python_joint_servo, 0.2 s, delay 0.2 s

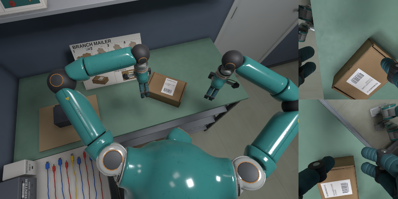R joints 98 64 -59 110 109 -104 -89, 391 -165 262, -1 0 -100, -94 34 1, 35, tips 0 -27 145, 12 25 146, -12 25 146. L joints 111 70 -77 113 114 -93 -92, 385 175 263, 1 0 -100, 94 34 1, 88, tips 0 53 145, 12 -52 146, -12 -52 147. Torso joints 485. Base. Camera -42 102 959, 46 4 -89, 11 -99 1
right.servo_j([1.714, 1.111, -1.033, 1.913, 1.911, -1.807, -1.548])
right.gripper.move(0.035)
right.move_thumb(0.000, -0.027, 0.145)
right.move_index(0.012, 0.025, 0.146)
right.move_middle(-0.012, 0.025, 0.146)
left.servo_j([1.938, 1.224, -1.336, 1.969, 1.997, -1.621, -1.614])
left.gripper.move(0.088)
left.move_thumb(0.000, 0.053, 0.145)
left.move_index(0.012, -0.052, 0.146)
left.move_middle(-0.012, -0.052, 0.147)
torso.move(0.485)
base.move(0.000, 0.000, 0.000)

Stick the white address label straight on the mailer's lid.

finish()
